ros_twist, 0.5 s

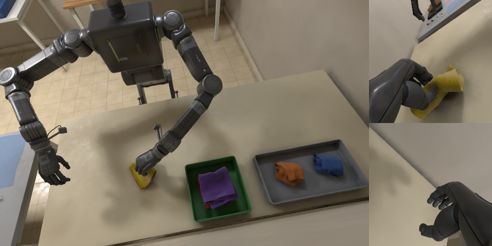R 539 -354 153, 16 3 -99, 97 20 17, 47, tips 15 16 124, 21 78 125, 4 78 125, -13 78 121, -28 80 109. L 541 -22 77, 7 -25 -97, -29 92 -26, 7, tips 17 -42 121, 21 -64 126, 4 -63 125, -13 -59 122, -27 -59 109. Base. Camera 824 210 910, -50 -2 -87, 14 99 -10

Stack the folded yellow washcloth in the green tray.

right_twist: {linear: {x: -0.001, y: 0.000, z: 0.000}, angular: {x: 0.00, y: 0.00, z: 0.00}}
right_gripper: {position: 0.047}
right_thumb: {thumb_x: 0.000, thumb_y: 0.000, thumb_z: 0.000}
right_index: {index_x: 0.000, index_y: 0.000, index_z: 0.000}
right_middle: {middle_x: 0.000, middle_y: 0.000, middle_z: 0.000}
right_ring: {ring_x: 0.000, ring_y: 0.000, ring_z: 0.000}
right_little: {little_x: 0.000, little_y: 0.000, little_z: 0.000}
left_twist: {linear: {x: 0.001, y: -0.002, z: 0.013}, angular: {x: -0.02, y: -0.01, z: 0.00}}
left_gripper: {position: 0.000}
left_thumb: {thumb_x: 0.000, thumb_y: 0.000, thumb_z: 0.000}
left_index: {index_x: -0.001, index_y: 0.003, index_z: 0.001}
left_middle: {middle_x: 0.001, middle_y: 0.002, middle_z: -0.001}
left_ring: {ring_x: -0.001, ring_y: 0.002, ring_z: 0.000}
left_little: {little_x: 0.000, little_y: 0.002, little_z: 0.000}
cmd_vel: {linear: {x: 0.000, y: 0.000}, angular: {z: 0.000}}
